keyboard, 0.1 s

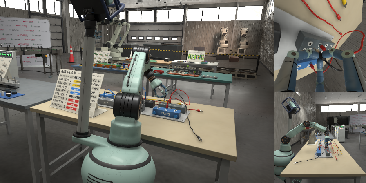R 219 406 1416, 60 75 -27, 68 -66 -31, 11, tips 0 -12 132, 13 6 133, -13 6 133. Base. Camera 510, 1 25 97, 100 -3 0

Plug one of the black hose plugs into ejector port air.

> a2 f2 w1 x11
